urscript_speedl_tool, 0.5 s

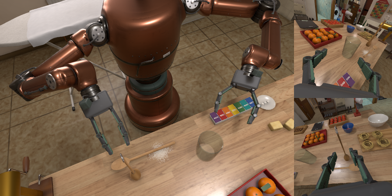R -165 586 212, 37 62 -69, -88 0 -47, 51. L 272 675 342, -42 41 -81, -89 0 46, 116. Camera 1571, -9 83 55, 99 11 0

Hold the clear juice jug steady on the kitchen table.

speedl(in_tool([0.036, 0.000, 0.071, 0.00, 0.00, 0.00]), a=5) # right
rq_move(182) # right
speedl(in_tool([0.014, 0.047, 0.158, -0.23, 0.00, 0.11]), a=5) # left
rq_move(41) # left
